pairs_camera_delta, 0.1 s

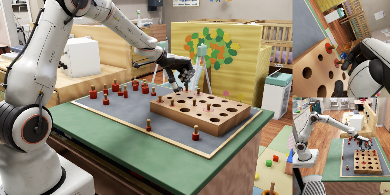R 181 -40 1190, 48 87 14, 56 -43 71, 17, tips 24 39 155, 24 94 156, 9 61 105, -14 57 93, -31 56 84. Base. Camera 494, -3 -94 -35

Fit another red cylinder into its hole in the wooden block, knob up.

position x=-28 y=-16 z=+43 rotation rx=-0.6 ry=-5.0 rz=-4.3 grip=-1 thumb thumb_x=+0 thumb_y=+0 thumb_z=+0 index index_x=+0 index_y=-1 index_z=+0 middle middle_x=+0 middle_y=+0 middle_z=+0 ring ring_x=+0 ring_y=+0 ring_z=+0 little little_x=+0 little_y=+0 little_z=+0 | base forward=+0 left=+0 turn_left=+0.0
